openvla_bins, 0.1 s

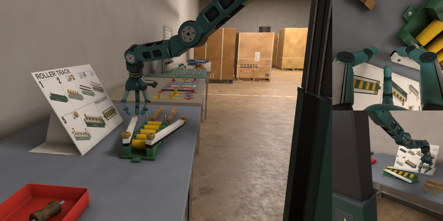R -128 5 1169, 0 100 0, 0 0 -100, 44, tips 0 -30 152, 26 15 152, -26 15 153. Base. Camera 349, 0 -97 -23

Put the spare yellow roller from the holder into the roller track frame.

128 128 128 128 128 128 75 128 128 128 128 128 128 128 128 128 128 128 128
